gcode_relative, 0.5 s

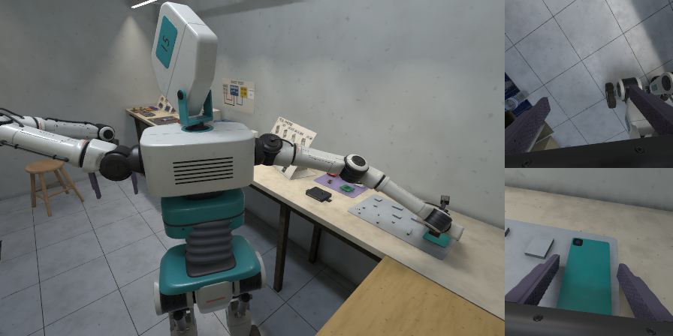R -189 -904 832, 32 -76 -57, -92 -39 0, 93. L 287 326 914, 0 0 -100, 0 -100 0, 128. Base. Camera -704 60 1446, 86 -28 -42, -29 -96 2

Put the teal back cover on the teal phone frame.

T1 G91 G1 X-0.1 Y0.1 Z-5.5 A0.3 B0.3 C0.1 S85.3
